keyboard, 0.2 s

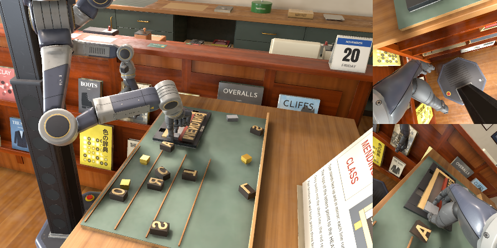R -26 603 955, 0 100 3, 29 -3 96, 13, tips 16 27 124, 15 65 125, 7 45 63, -10 43 56, -22 42 51. L -249 655 1224, -53 82 -19, -84 -54 2, 96, tips 15 12 123, 21 -106 124, 4 -106 125, -13 -107 122, -28 -104 102. Base. Camera 645, 1 51 86, 100 -3 0

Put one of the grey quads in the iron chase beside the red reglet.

R> r1 w1 z3 thumb 0 -3 0 index 0 3 0
